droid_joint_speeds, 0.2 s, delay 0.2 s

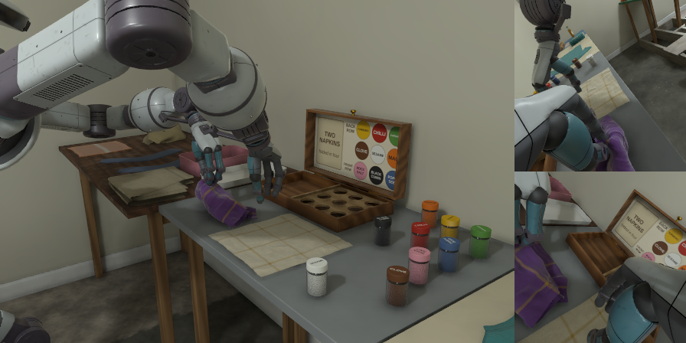R joints -14 120 26 116 79 -27 32, 698 -321 107, 0 0 -100, 91 42 0, 38, tips 21 29 153, 30 87 155, 6 87 154. L joints 101 28 -71 105 88 -66 -21, 646 -112 112, 1 -3 -100, 1 100 -3, 0, tips 23 -51 152, 29 -69 154, 6 -65 153. Torso joints 378. Base. Camera 23 -1224 497, 56 78 -28, 81 -59 -4

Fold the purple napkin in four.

[0.00, 0.00, 0.00, -0.01, 0.01, 0.00, -0.01, 0.68, 0.000, 0.000, 0.000, 0.000, 0.000, 0.000, 0.000, 0.000, 0.000, -0.03, 0.05, 0.00, 0.17, -0.07, 0.01, 0.12, 1.00, 0.000, 0.000, 0.000, 0.000, 0.000, 0.000, 0.000, 0.000, 0.000, 0.000, 0.000, 0.000, 0.00]
